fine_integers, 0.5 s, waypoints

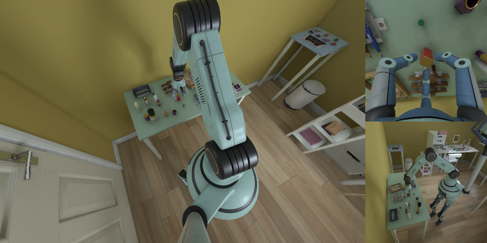R 456 -223 62, 0 0 -100, 80 60 0, 42, tips 0 -29 147, 25 15 147, -25 15 147. Base. Camera 18 165 744, 34 -33 -88, -70 -72 0
45561,-22273,6181,-13995,-28097,14,4233,0,-2912,14652,2532,1481,14695,-2507,1464,14689,0,0,0

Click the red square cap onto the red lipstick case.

45554,-22254,4535,-14002,-28121,15,4227,0,-2907,14654,2536,1473,14701,-2495,1466,14694,1,-1,0
